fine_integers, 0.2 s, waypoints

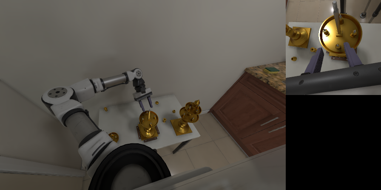R 581 -134 230, -59 -19 -78, -28 96 -1, 48. Base. Head -14 48. Camera 246 -19 746, 65 -16 -74, -25 -97 0
58056,-13434,23008,3500,-24506,1397,4836,0,0,0,-2490,8382

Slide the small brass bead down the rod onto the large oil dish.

62277,-15054,21990,6627,-23727,2614,4836,-1,4,0,-2498,8386
